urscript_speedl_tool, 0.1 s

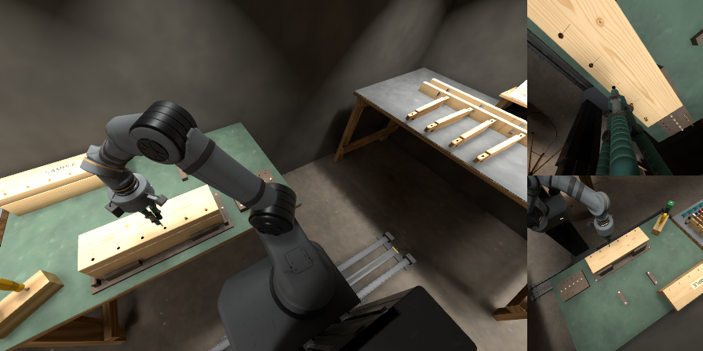R -373 660 329, 0 100 0, -48 0 87, 8. Base. Camera 866, 0 78 62, 100 0 0

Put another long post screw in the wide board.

speedl(in_tool([-0.012, -0.017, 0.022, 0.00, 0.00, 0.00]), a=5)
rq_move(255)
set_base([0.000, 0.000, 0.00])
